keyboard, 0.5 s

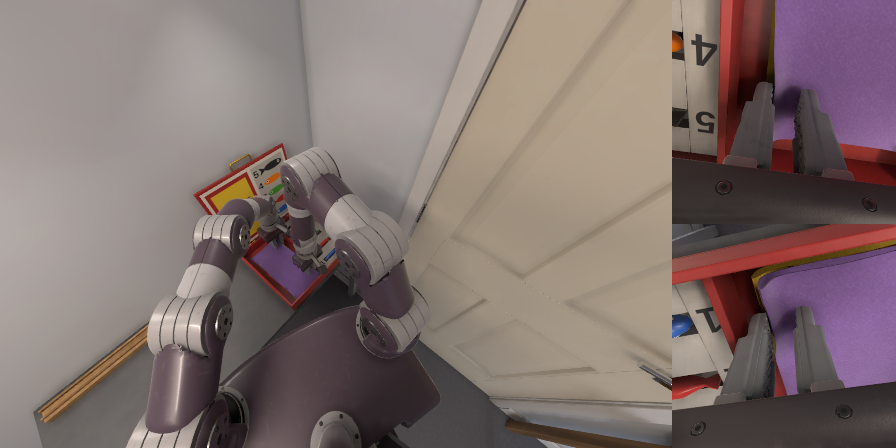R -95 761 363, -1 100 0, -66 -1 -75, 19. L -232 762 472, 0 100 -1, -65 0 -76, 19. Base. Camera 796, 0 80 60, 100 0 0

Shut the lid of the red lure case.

R> a6 r94 w7 i2 q4 j1 L> a19 r66 s31
